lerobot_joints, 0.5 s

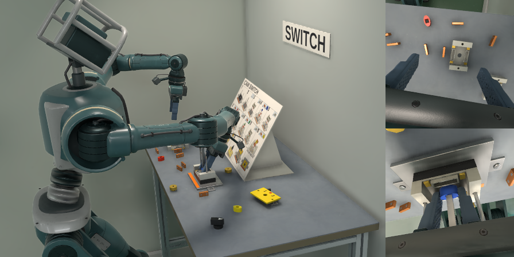R joints 84 -5 -100 55 -64 94 -121, 414 63 847, -50 0 -87, 0 -100 0, 26. L joints 115 71 -110 108 104 -100 28, 377 361 970, -18 2 -98, 14 99 0, 94. Torso joints 347. Base. Camera 29 -1456 1586, 21 91 -35, 97 -25 -7
{"right_j1.pos": 83.9, "right_j2.pos": -4.7, "right_j3.pos": -100.1, "right_j4.pos": 55.2, "right_j5.pos": -63.8, "right_j6.pos": 93.9, "right_j7.pos": -121.1, "right_grip.pos": 24, "left_j1.pos": 115.1, "left_j2.pos": 71.1, "left_j3.pos": -110.0, "left_j4.pos": 108.3, "left_j5.pos": 103.6, "left_j6.pos": -100.2, "left_j7.pos": 28.3, "left_grip.pos": 85, "t1.pos": 346.9, "forward.pos": 0.0, "left.pos": 0.0, "turn_left.pos": 0.0}

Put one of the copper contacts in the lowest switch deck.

{"right_j1.pos": 84.1, "right_j2.pos": -4.6, "right_j3.pos": -100.0, "right_j4.pos": 55.3, "right_j5.pos": -63.7, "right_j6.pos": 94.0, "right_j7.pos": -121.1, "right_grip.pos": 38, "left_j1.pos": 115.0, "left_j2.pos": 71.3, "left_j3.pos": -110.1, "left_j4.pos": 108.4, "left_j5.pos": 103.6, "left_j6.pos": -100.1, "left_j7.pos": 28.7, "left_grip.pos": 49, "t1.pos": 346.8, "forward.pos": -0.1, "left.pos": 0.0, "turn_left.pos": 0.0}
